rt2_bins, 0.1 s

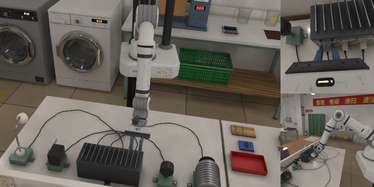R 709 -36 57, 62 -10 -78, -17 -99 0, 27. Camera 1617 -79 998, -82 4 -56, 1 100 6

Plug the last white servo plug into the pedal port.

0 128 128 128 128 128 128 184
